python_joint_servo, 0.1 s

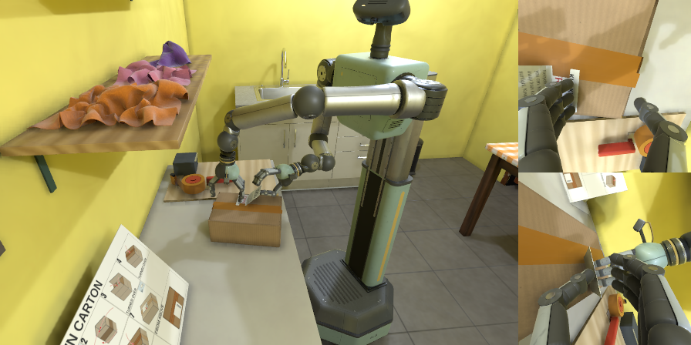R joints -1 13 -63 114 65 -22 11, 505 -28 167, 98 3 -21, 21 -33 92, 24, tips 0 -25 144, 23 17 147, 0 17 147, -23 17 146. L joints 93 -16 -126 46 -60 24 -45, 625 -82 127, 7 -3 -100, 91 -40 8, 91, tips 0 55 145, 23 -53 147, 0 -54 147, -23 -53 147. Torso joints 830. Base. Camera 870 863 786, -33 -80 -50, -92 38 -1
right.servo_j([-0.024, 0.223, -1.100, 1.983, 1.132, -0.376, 0.191])
right.gripper.move(0.024)
right.move_thumb(0.000, -0.025, 0.144)
right.move_index(0.023, 0.017, 0.147)
right.move_middle(0.000, 0.017, 0.147)
right.move_ring(-0.023, 0.017, 0.146)
left.servo_j([1.629, -0.275, -2.199, 0.809, -1.048, 0.419, -0.777])
left.gripper.move(0.091)
left.move_thumb(0.000, 0.055, 0.145)
left.move_index(0.023, -0.053, 0.147)
left.move_middle(0.000, -0.054, 0.147)
left.move_ring(-0.023, -0.053, 0.147)
torso.move(0.830)
base.move(0.000, 0.000, 0.000)

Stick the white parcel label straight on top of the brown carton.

right.servo_j([-0.035, 0.213, -1.110, 1.985, 1.142, -0.363, 0.178])
right.gripper.move(0.023)
right.move_thumb(0.000, -0.023, 0.145)
right.move_index(0.023, 0.017, 0.146)
left.servo_j([1.622, -0.256, -2.186, 0.842, -1.025, 0.375, -0.761])
left.gripper.move(0.076)
left.move_thumb(0.000, 0.054, 0.145)
left.move_middle(0.000, -0.050, 0.147)
left.move_ring(-0.023, -0.053, 0.146)
